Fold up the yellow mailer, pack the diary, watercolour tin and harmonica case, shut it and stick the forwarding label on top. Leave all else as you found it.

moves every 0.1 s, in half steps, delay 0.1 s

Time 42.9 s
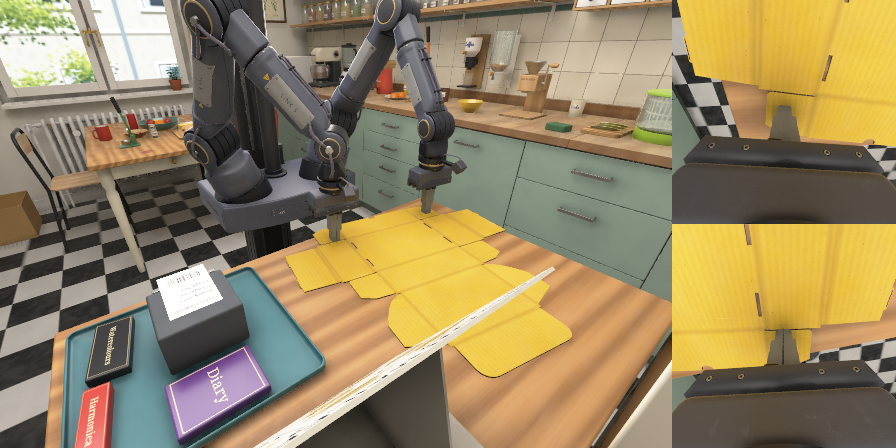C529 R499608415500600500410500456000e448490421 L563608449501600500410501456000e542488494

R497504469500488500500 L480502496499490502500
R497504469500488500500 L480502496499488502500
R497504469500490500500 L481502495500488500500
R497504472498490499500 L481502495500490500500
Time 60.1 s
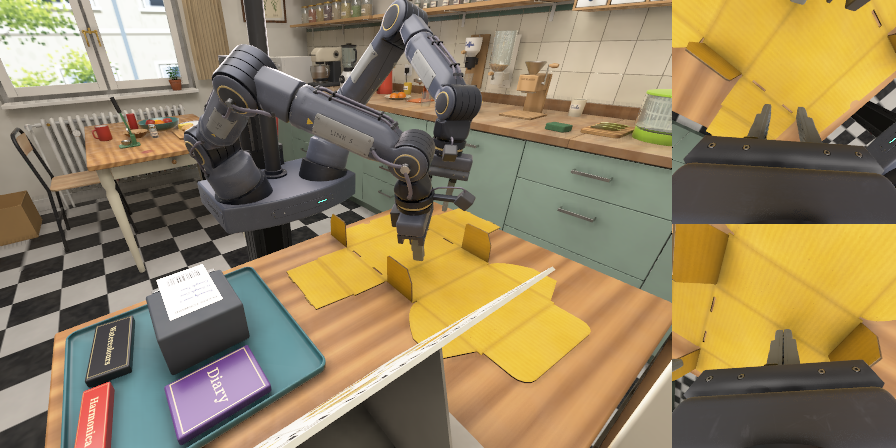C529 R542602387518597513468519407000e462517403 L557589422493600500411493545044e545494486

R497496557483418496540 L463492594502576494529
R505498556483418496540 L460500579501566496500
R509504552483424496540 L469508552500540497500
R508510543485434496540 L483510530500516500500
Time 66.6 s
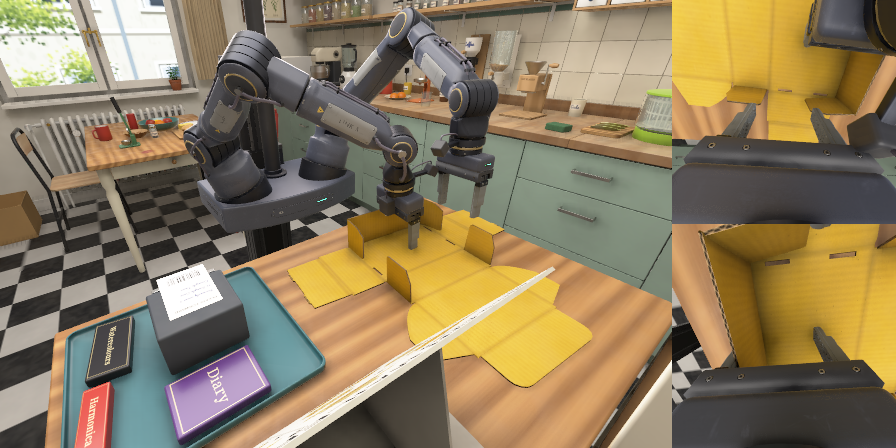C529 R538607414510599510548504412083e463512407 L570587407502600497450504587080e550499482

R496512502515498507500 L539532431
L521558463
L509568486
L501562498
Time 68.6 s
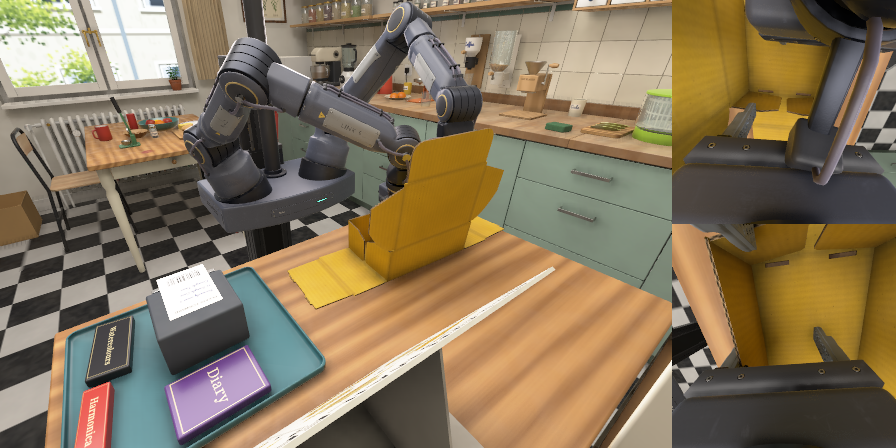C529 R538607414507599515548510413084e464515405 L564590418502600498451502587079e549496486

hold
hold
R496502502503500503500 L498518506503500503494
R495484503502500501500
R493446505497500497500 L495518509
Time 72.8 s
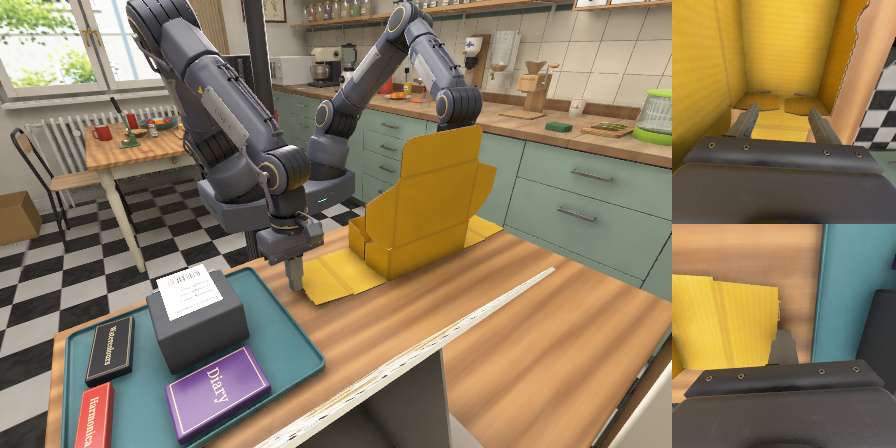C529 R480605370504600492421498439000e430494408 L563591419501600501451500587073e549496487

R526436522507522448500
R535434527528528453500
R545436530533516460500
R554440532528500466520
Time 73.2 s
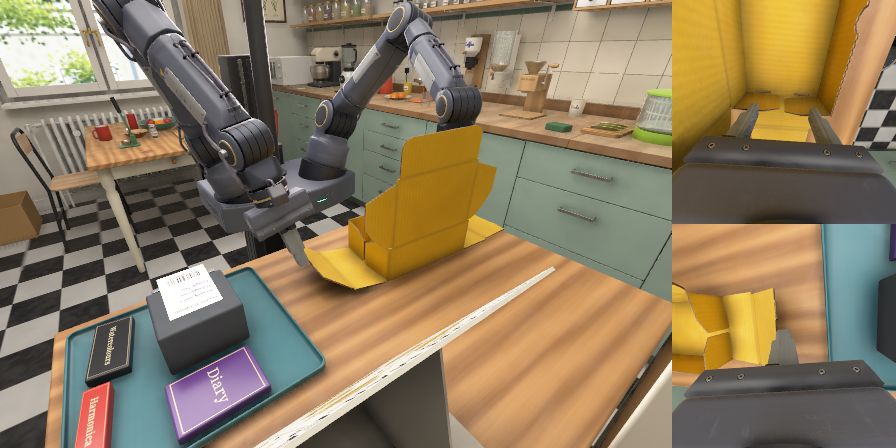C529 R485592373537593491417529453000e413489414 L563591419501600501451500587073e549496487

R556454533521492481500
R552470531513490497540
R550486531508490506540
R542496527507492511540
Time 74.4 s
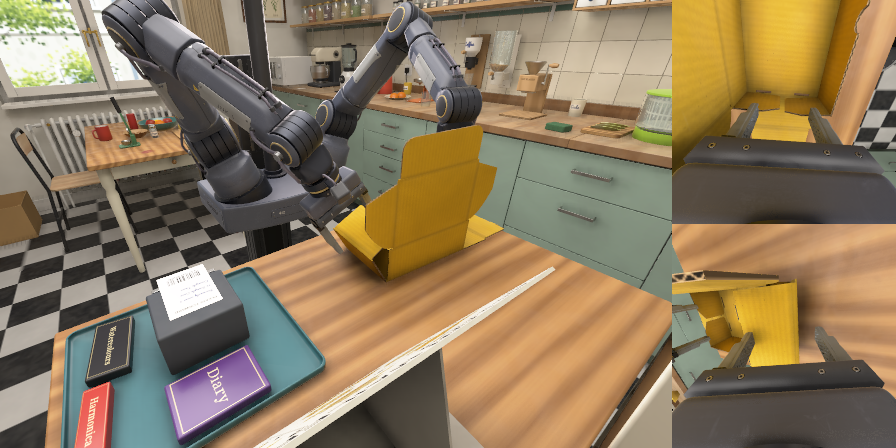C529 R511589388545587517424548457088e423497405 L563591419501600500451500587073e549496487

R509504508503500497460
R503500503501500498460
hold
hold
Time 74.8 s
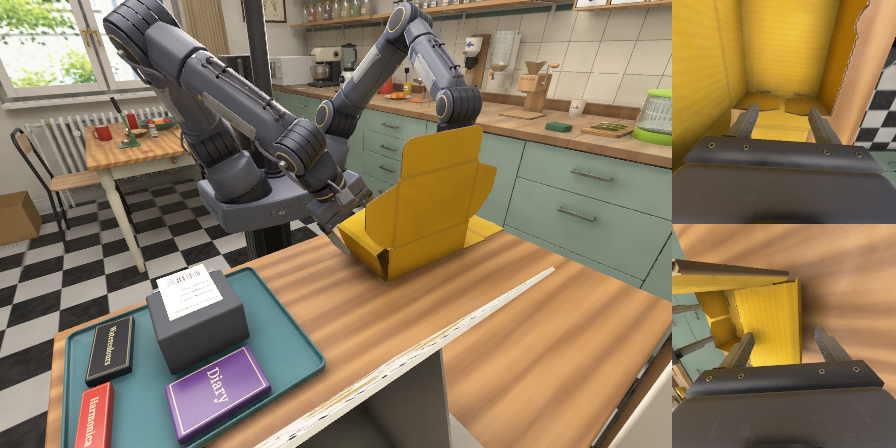C529 R514590390549585519426552458088e424499403 L563591419501600500451500587073e549496487

R500500503499500502469
hold
hold
hold
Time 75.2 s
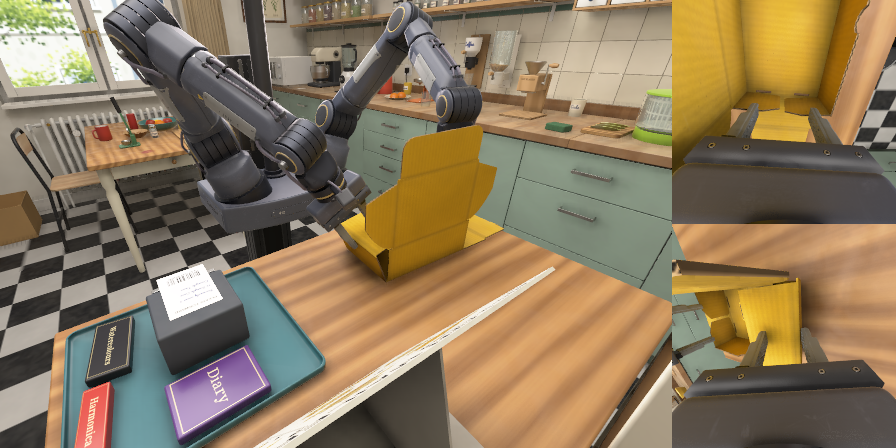C529 R514590390548585519426552457048e424498403 L563591419501600500451500587073e549496487

R508496506
R517494511
R520498514495500509500
R520504514488500521500
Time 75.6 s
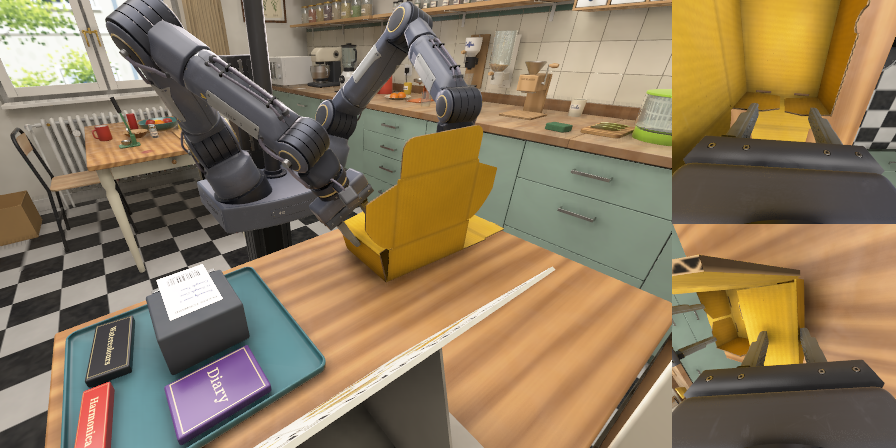C529 R516590391548585519426551458046e425498403 L563591419501600500451500587073e549496487

R514510512481500529500
R508514506477500533500
R502518504478500536500
R502520501478500536500
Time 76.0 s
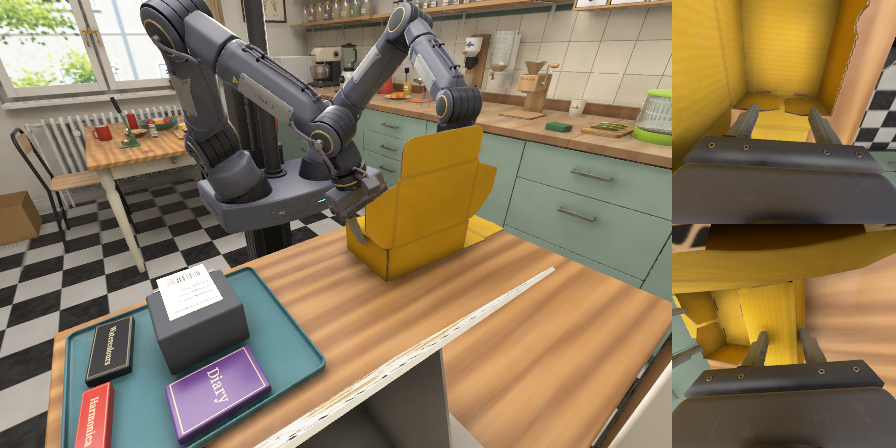C529 R519592393531595508418531453046e438495410 L563591419501600500451500587073e549496487

R499524502479500535500
R499528502479500532500
R497532500484500526500
R494530498489500519500
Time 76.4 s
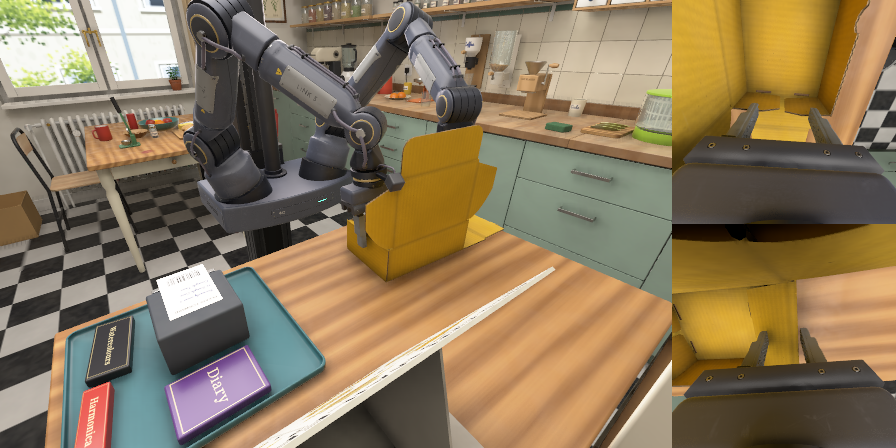C529 R519596393506600493413502450046e453495417 L563591419501600500451500587073e549496487

R485520493
R479510491497500503476
R479504491
R487500494500500500462
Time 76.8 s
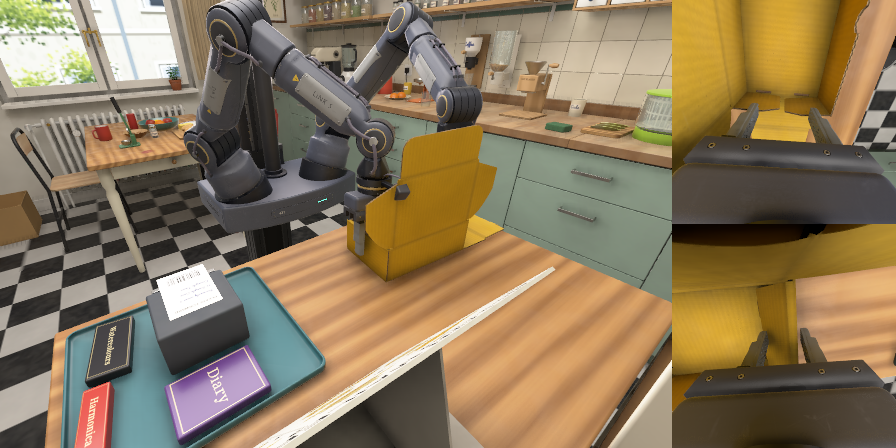C529 R517601392497599488414491450046e458497419 L563591419500600500451500587073e549496487

R493498496
hold
hold
R493506496497500503500
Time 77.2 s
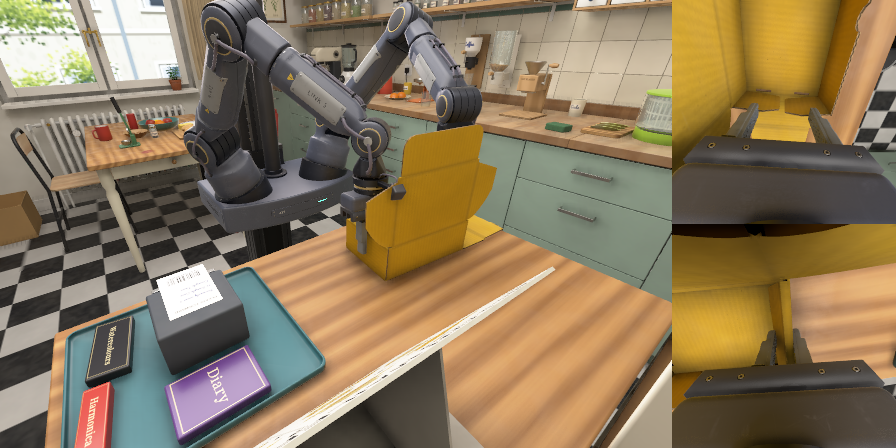C529 R516600391499599490413494450019e456496418 L563591419500600500451500587073e549496487

R499506502501500498500
R503508503505500491500
R503514503501500490500
R502522501492500494497
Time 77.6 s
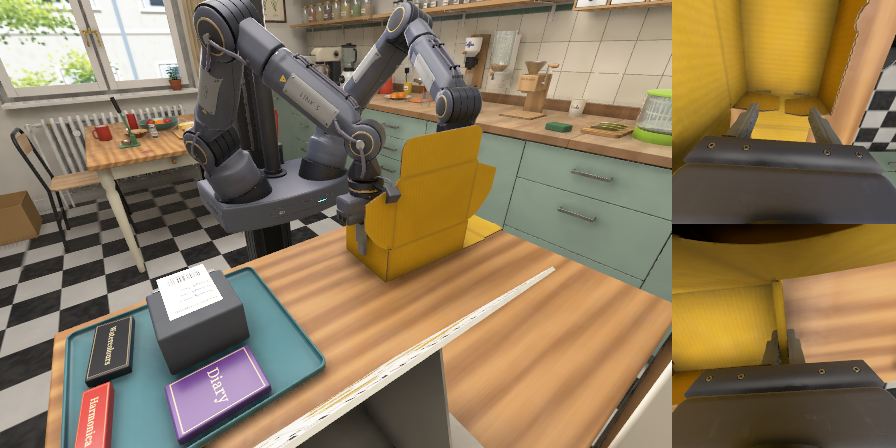C529 R515601391504600492413499450009e454496416 L563591419501600500451500587073e549496487

R503528500485500493504
R504530498482500487507
R503524500486500491505
R500520503495500496500
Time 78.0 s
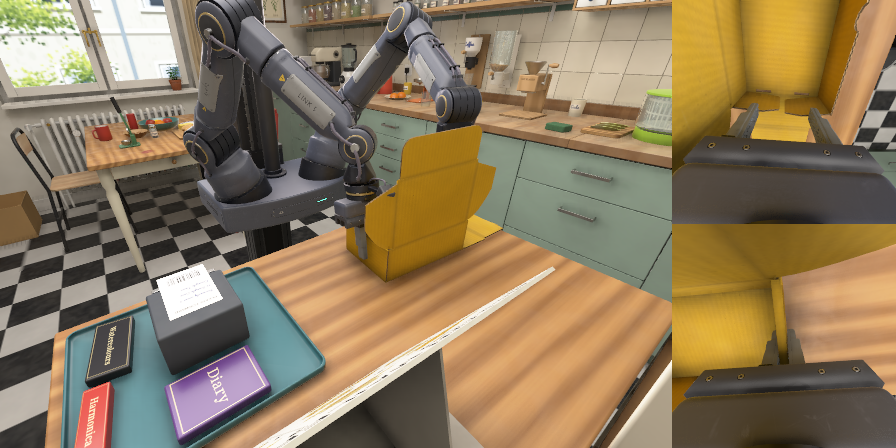C529 R516603390510598483413500450009e455495419 L563591419501600500451500587073e549496487

hold
hold
hold
hold
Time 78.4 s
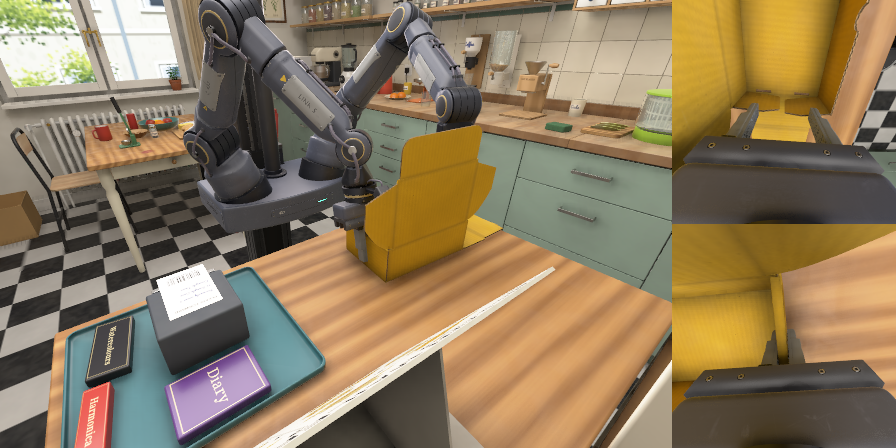C529 R516605390511597480413500450009e455494420 L563591419501600500451500587072e549496487

hold
L496502505
L499488504
L506470508498490499500
L519458511498478499500
L536470519500462497500
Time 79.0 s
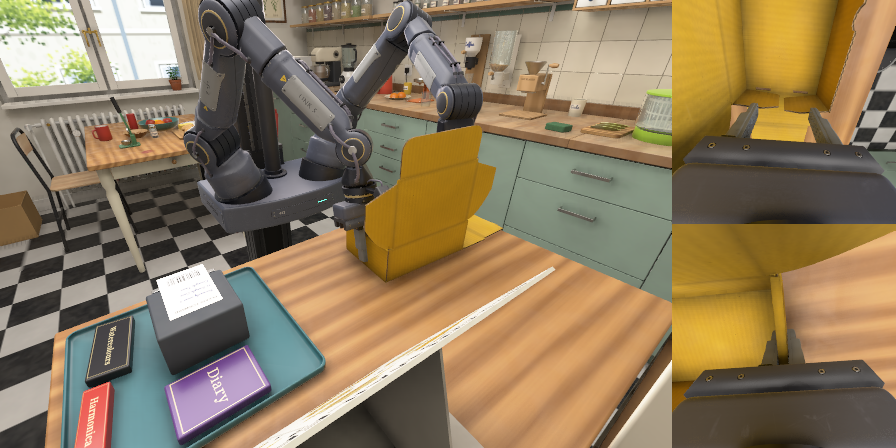C529 R516605390511597480413500450009e455494420 L564588420501600500448500586073e548495488

L549490525501450498500
L555500528501444498500
L557504529500444497460
L554510532500444497460
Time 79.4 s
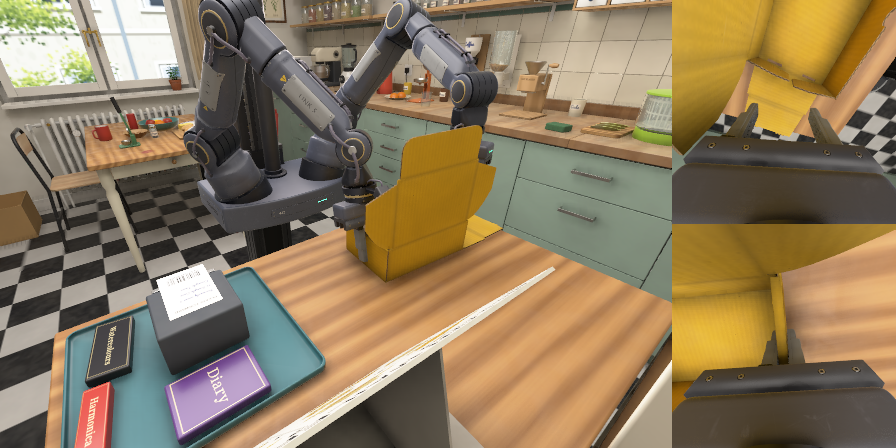C529 R516605390511597480413500450009e455494420 L574584424502600501423501563073e548493491

L551514529500446497460
L551520529500444497500
L549526528500444497460
L547530528501444498460
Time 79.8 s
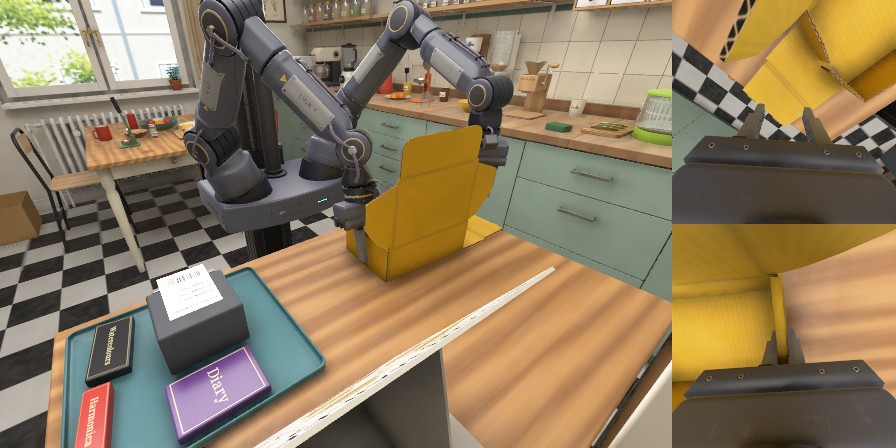C529 R516605390511597480413500450009e455494420 L585587430503600502403502526047e550494491

L545530527501446498467
L545530527501446496500
L541532526501448496500
L530532520500460497500
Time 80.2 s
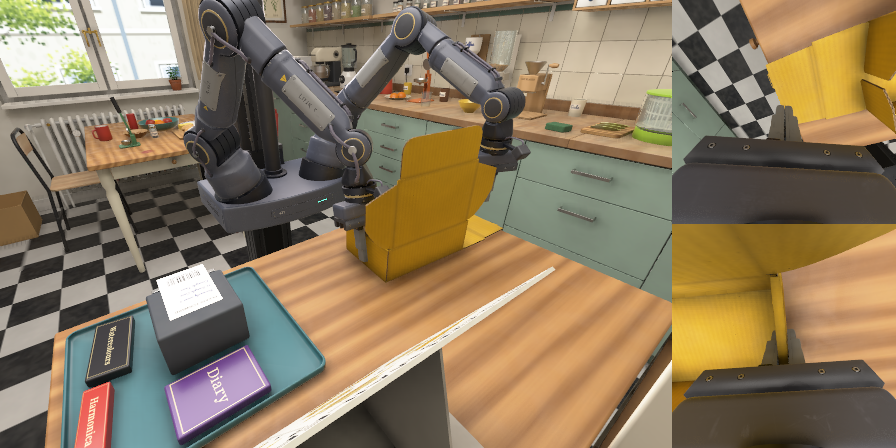C529 R516605390511597480413500450009e455494420 L596594436503600504401504484000e553498489

L520534514498474499500
L512530507
L503526503500498500500
L499516502
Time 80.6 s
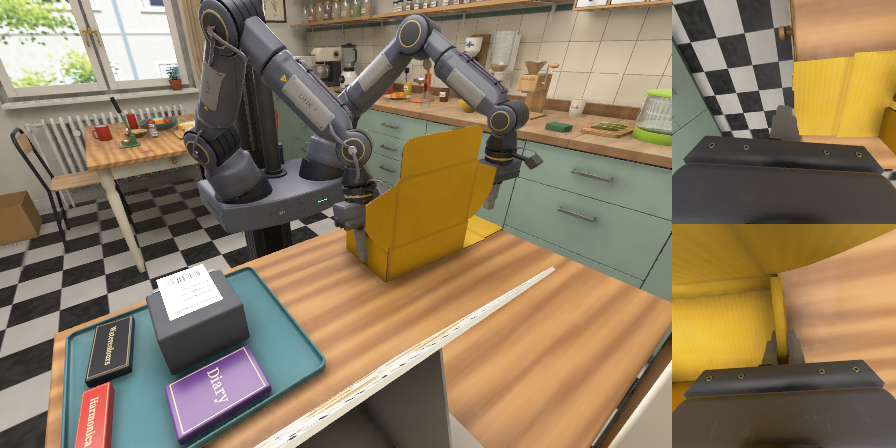C529 R516605390511597480413500450009e455494420 L601602439503600504407505463000e556501487

L499506502
hold
hold
hold
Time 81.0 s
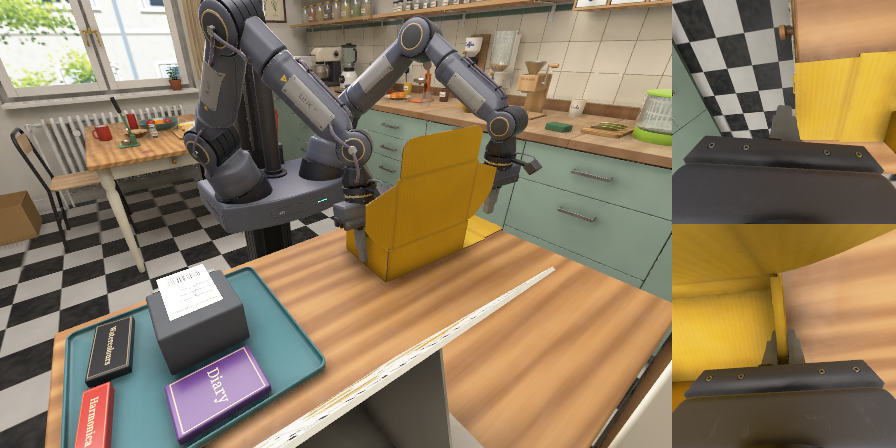C529 R516605390511597480413500450009e455494420 L602604439503600504407505463000e556502486

L494516501
L493532499
L490524497498498499500
L485504496497498497500
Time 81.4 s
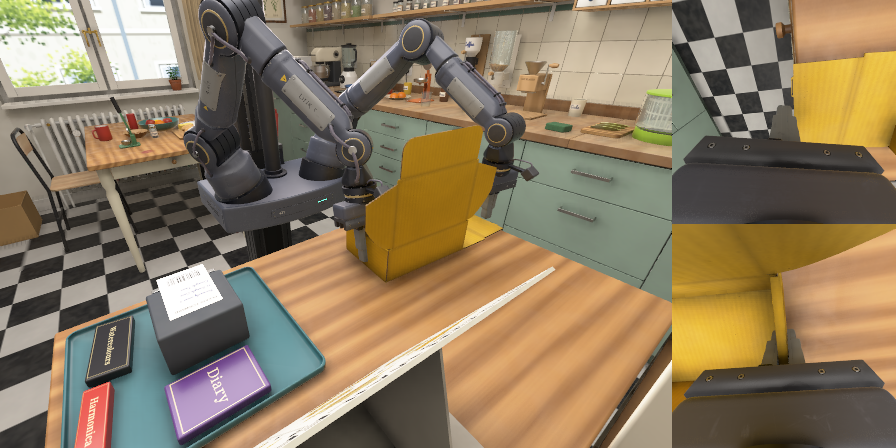C529 R516605390511597480413500450009e455494420 L601608439503600505407505463000e557504485

L488480495483500496500
L490462497469502497500
L485448493455496501500
L479442488451490512500
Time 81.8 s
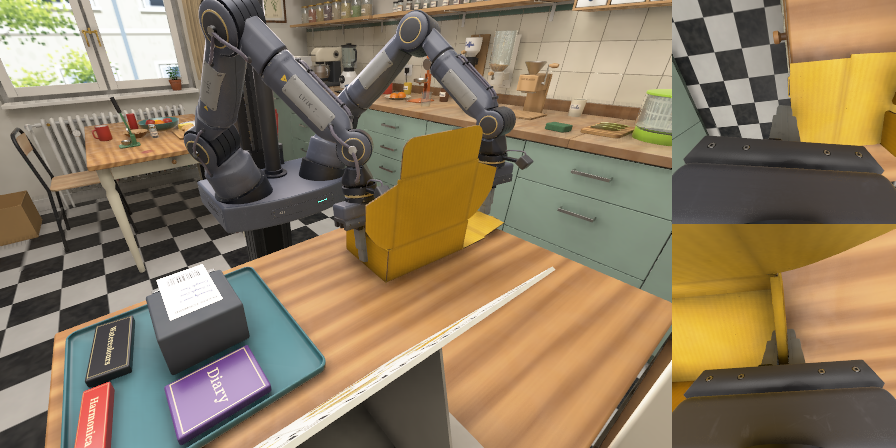C529 R516605390511597480413499450009e455494420 L599604438506599488408501462000e556499492

L470438486460480532500
L461432481470472548500
L449434473480484549500
L443438468485500540520
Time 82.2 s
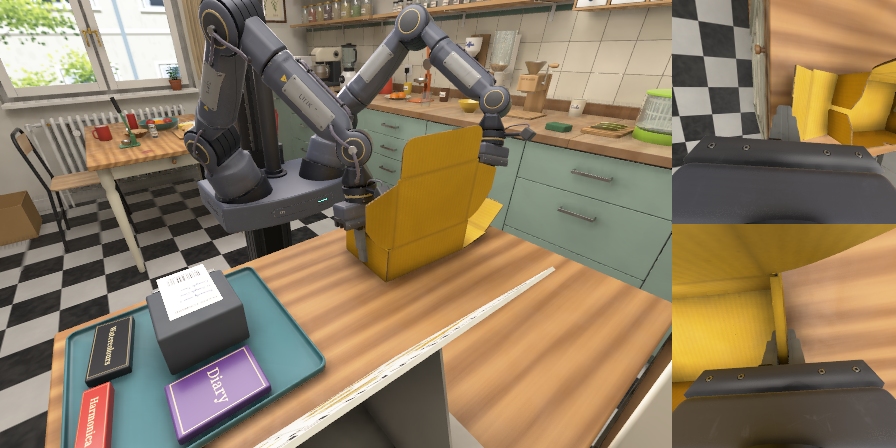C529 R516605390511597480413499450009e455494420 L593590435486591462419467451000e557495507

L446454468494508526500
L449472471503510513540
L451488472512508505540
L454498474516508500540
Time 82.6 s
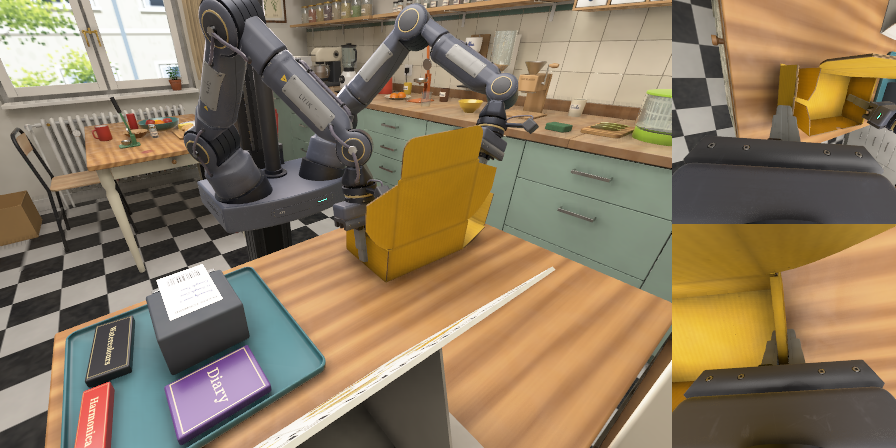C529 R516605390511597480413500450009e455494420 L582582429469587462423454456003e557495507

L461504478512506502540
L466510482509506505540
L467520483506504505540
L466526482502502504534
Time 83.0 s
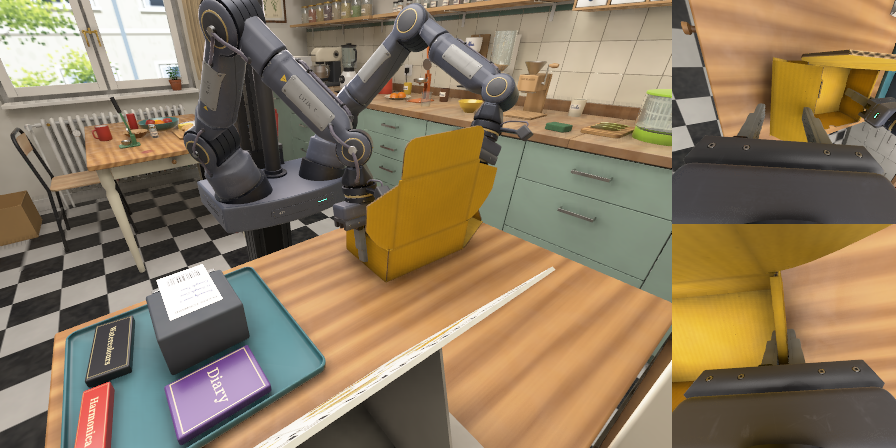C529 R516605390511597480413500450009e455494420 L574583424466589471422456455061e556495501

L464528481496500505500
L464528481495500506500
L470520486496500507500
L478512489496500507460
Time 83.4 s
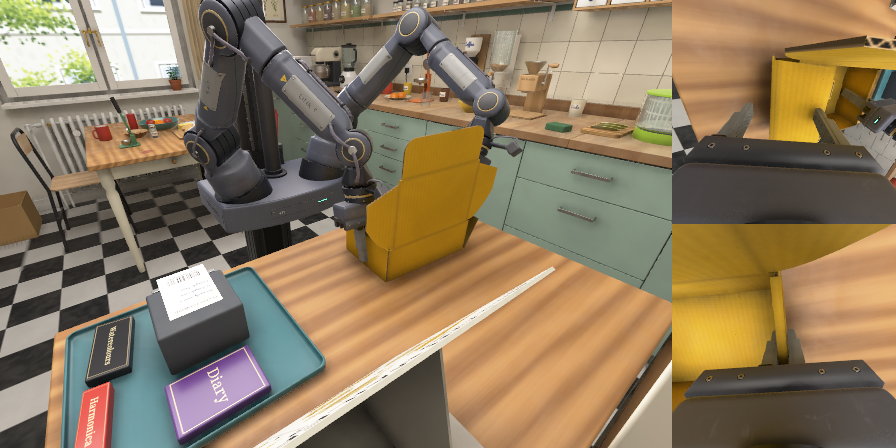C529 R516605390511597480413500450009e455494420 L567589420462587469424452456088e557498498

L487506494496500505460
L496500499499500502460
hold
L499500502501500498461
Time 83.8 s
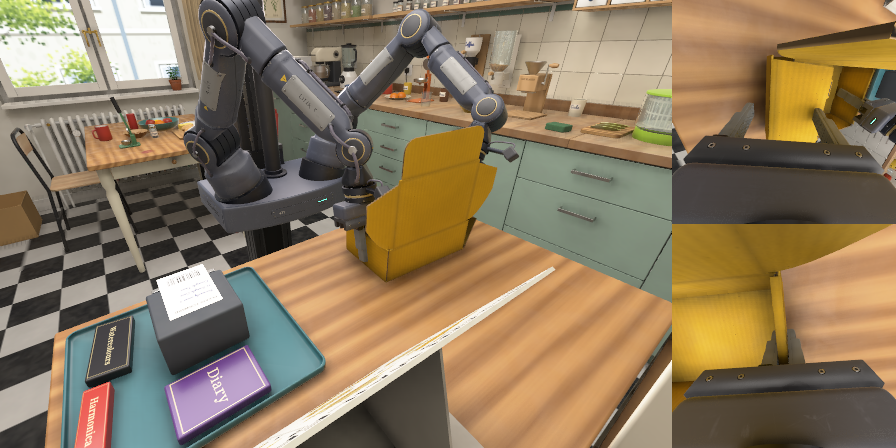C529 R516605390511597480413500450009e455494420 L565590419459585468426448457078e558499497

hold
hold
hold
L497498500
L491496495
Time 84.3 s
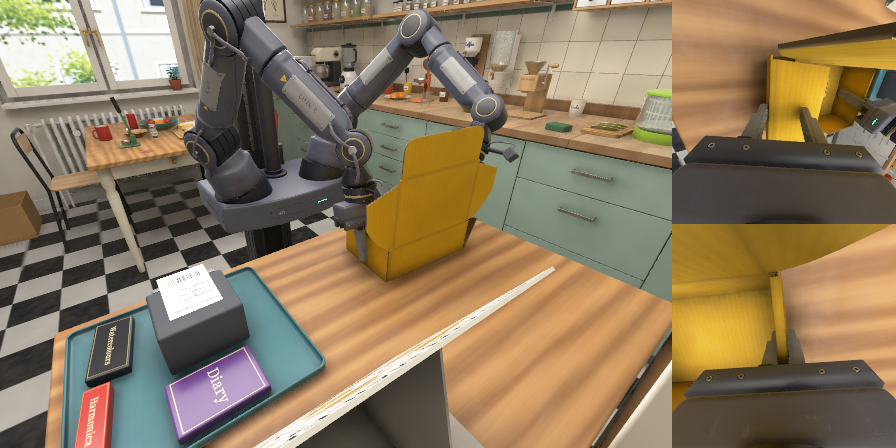C529 R516605390511597480413500450009e455494420 L565590419460586468426449457047e558499497

L482494490
L479496488503500490500
L479500488509500479500
L484508492516500472500
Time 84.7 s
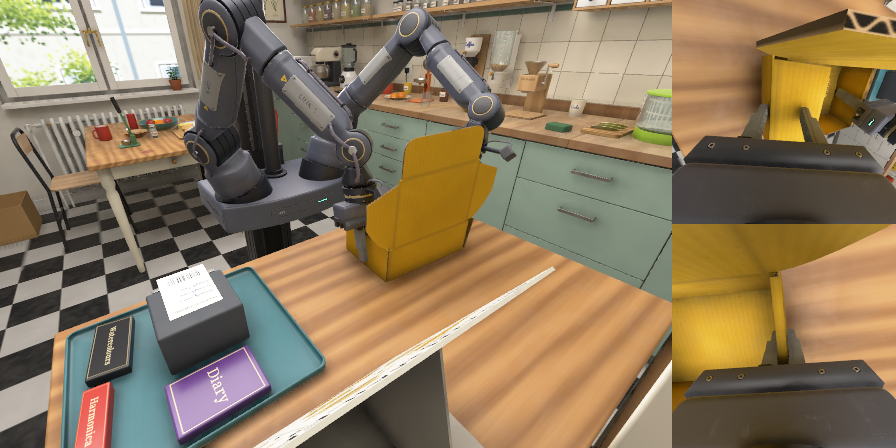C529 R516605390511597480413499450009e455494420 L562590417462587469424452456047e556497496

L490514497518500466500
L494518501521500463500
L497520500522500464500
L497526500521500465500
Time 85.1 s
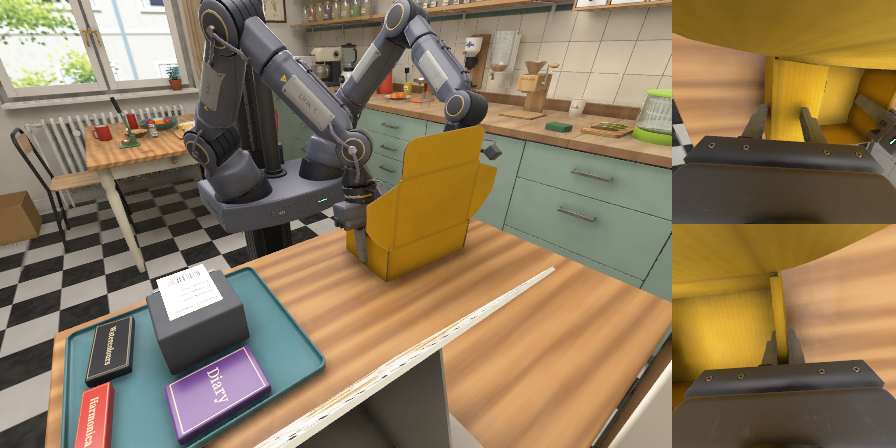C529 R516605390511597480413500450009e455494420 L560592416485597481415477452046e546493489

L499528502518500469500
L502530504515500473500
L506528505511500481500
L511520509506500490500
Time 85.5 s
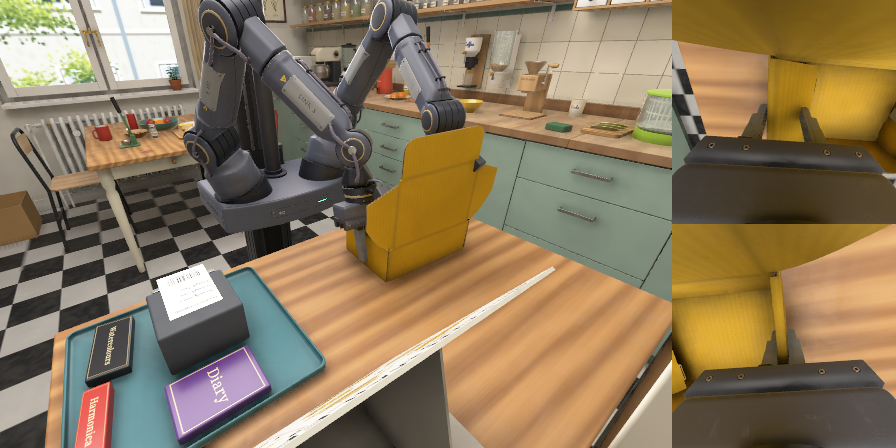C529 R516605390511597480413500450009e455494420 L560598416508600494413504450046e537492479

L518512513503500497476
L515504513
L512500510500500500461
hold
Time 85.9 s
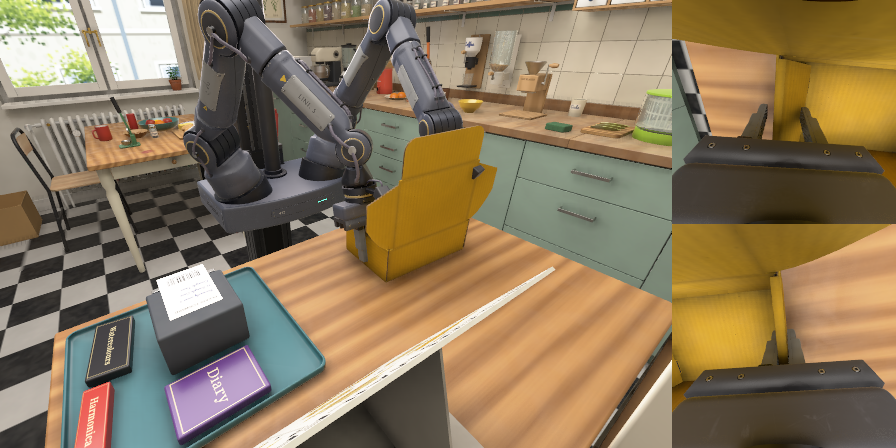C529 R516605390511597481413500450009e455494420 L562601418512599497414509451047e536493477

hold
hold
hold
R497508500 L503508503499500502500
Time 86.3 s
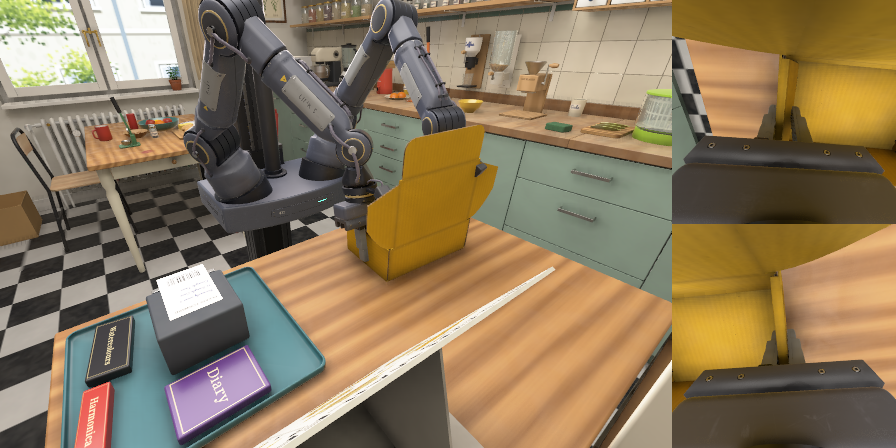C529 R516605390512597481413501450009e455494420 L563600418509599496413506450018e538493479

L497512500495500506500
R499508502500500500500 L497516497493500502500
L497524497493500496500
L498530496486500491497
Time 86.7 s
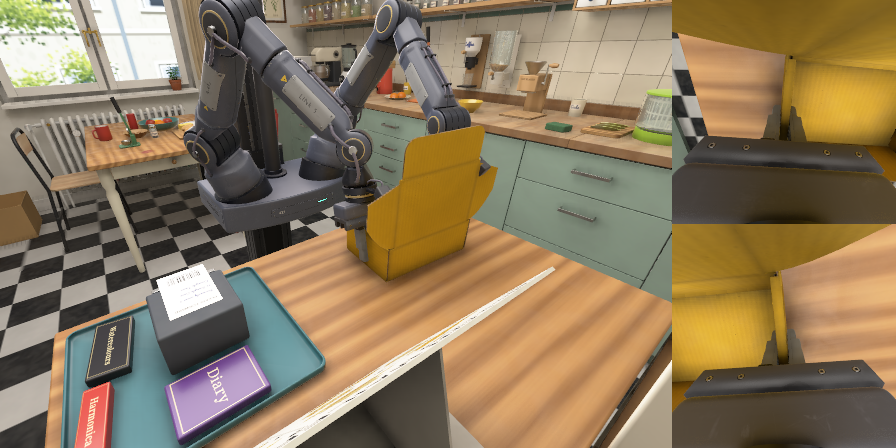C529 R516605390511597480413500450009e455494420 L564601418505599491413500450010e541494481

L498530496482500487500
L497524497486500491503
hold
L494512501500500500497
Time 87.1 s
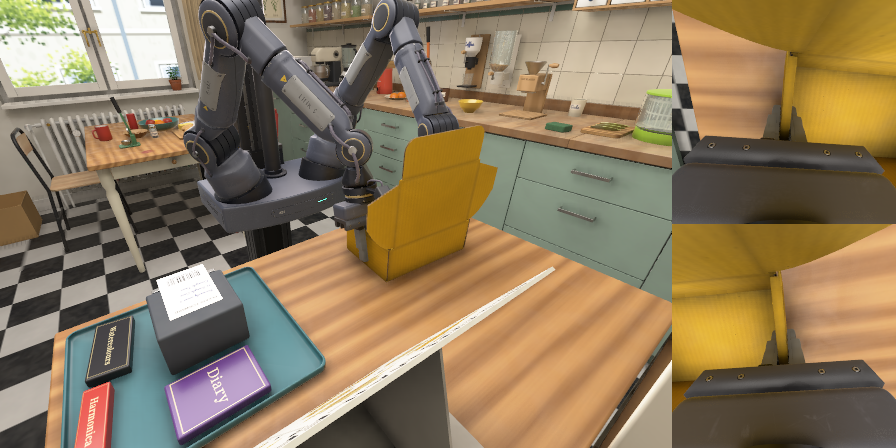C529 R516605390511597481413500450009e455495420 L564604417512597481413501450010e539492481

hold
hold
L497506500499500502495
hold
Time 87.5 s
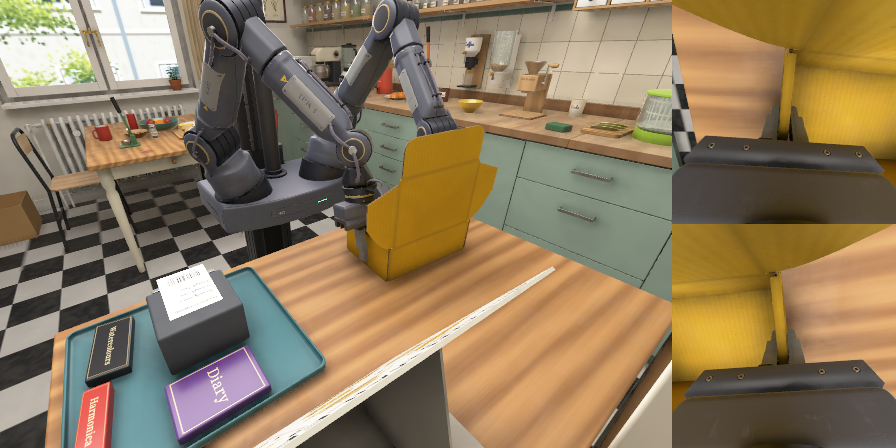C529 R516605390511597480413500450009e455494420 L564606417512598481413501450012e539493480

hold
hold
L494498501498500499497
L494498501498500499505
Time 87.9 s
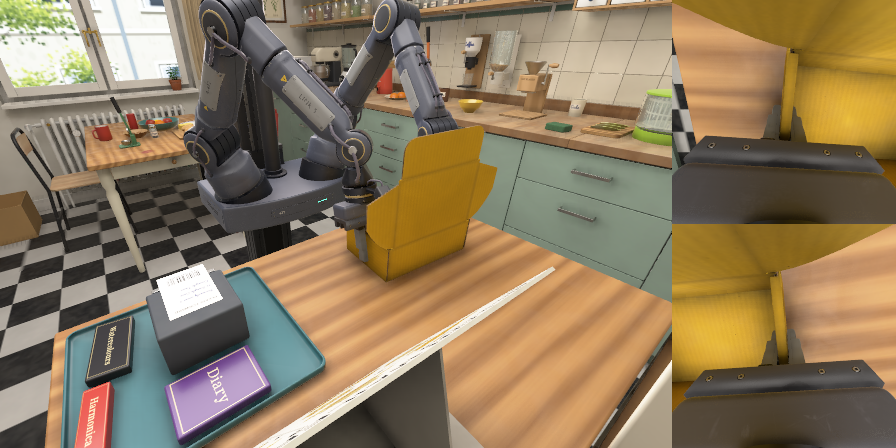C529 R516605390511597480413500450009e455494420 L564606417511598481413500450009e540493481

hold
hold
R499508502500500500510 L496498499500500500510
hold
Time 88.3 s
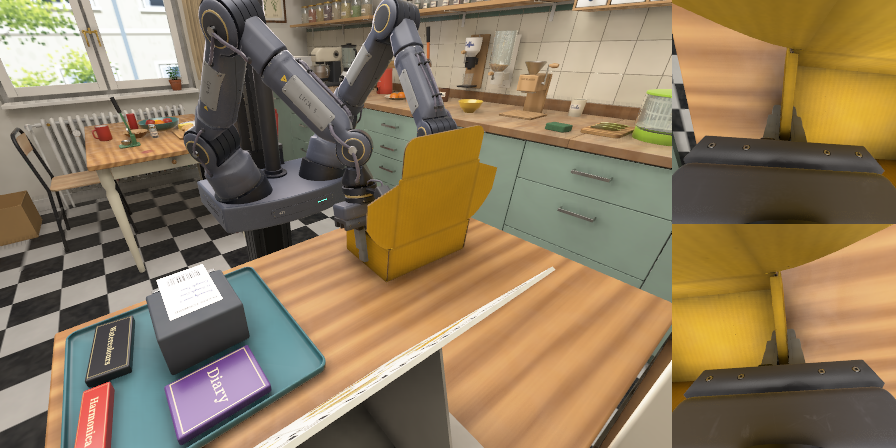C529 R516605390511597480414500450009e455494420 L564606417511598481414500450016e539493481

hold
hold
R497492503 L499492502
R497480503503500500500 L497482503
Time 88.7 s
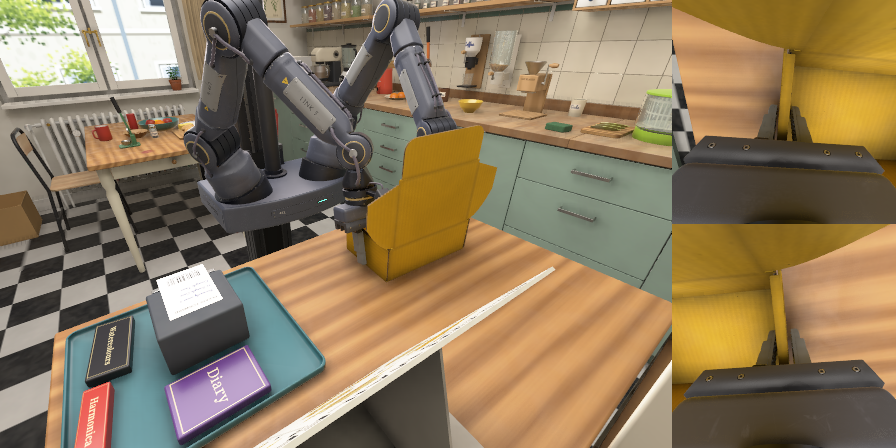C529 R516606390511597480414500450019e456495420 L564606417512598481414500450019e539493481

R498462506504500501500 L498462506503500503500
R495440506506500502500 L496440507506500505500
R495426509507500504500 L496426507509500505500
R492420509509500505500 L498420509509502505500
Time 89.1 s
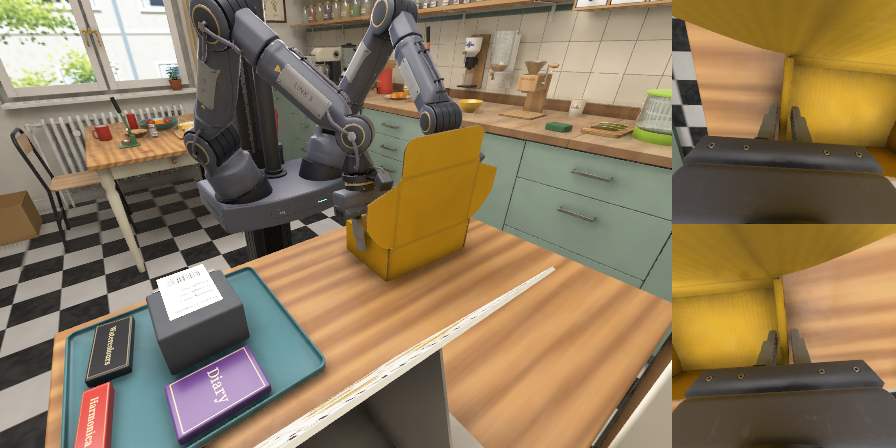C529 R516596391510598484413500450019e451492421 L563596418509598484414500450019e538490485

R489442507506500505500 L501440511507500504500
R480478502503500503500 L509478518
R483504499502500501500 L510504516
R490514499 L505514509
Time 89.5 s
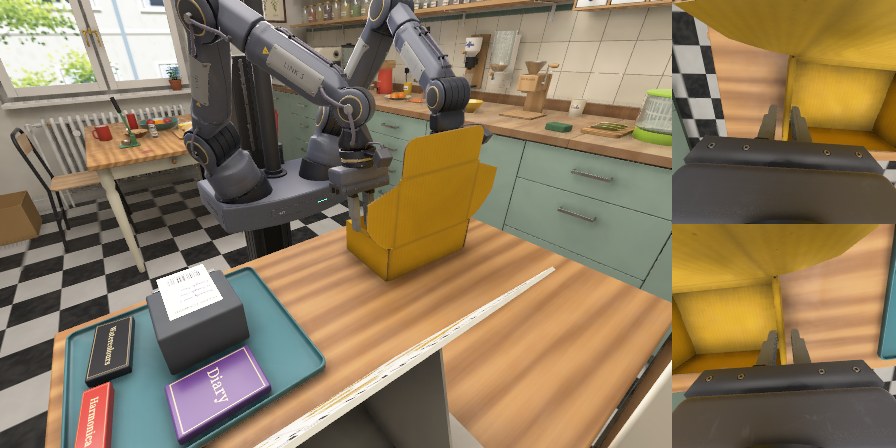C529 R513587392507599488413500450019e445489422 L565587421507599488414501450019e537487490

R497516500 L500516503
R497516500 L499518502
R497518500 L499518502
R497524500 L499524502
